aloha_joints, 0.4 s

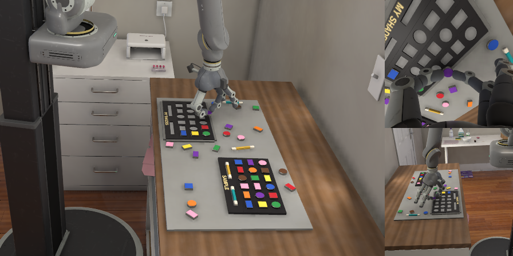R joints 5 50 24 120 -64 21 10, 490 137 43, 4 5 -100, 62 78 6, 17, tips 0 -23 158, 30 109 169, 0 17 161, -30 108 169. Torso joints 926. Base. Camera 517 -1406 899, -4 86 -52, 99 10 8
[0.093, 0.865, 0.418, 2.100, -1.112, 0.371, 0.178, 0.11, 0.000, -0.023, 0.158, 0.030, 0.109, 0.169, 0.000, 0.017, 0.161, -0.030, 0.108, 0.169, 0.926, 0.000, 0.000, 0.000]

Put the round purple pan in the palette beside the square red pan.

[-0.011, 0.785, 0.200, 2.224, -1.011, 0.173, 0.638, 0.01, 0.000, -0.019, 0.157, 0.030, 0.108, 0.169, 0.000, 0.012, 0.159, -0.030, 0.108, 0.169, 0.926, 0.000, 0.000, 0.000]
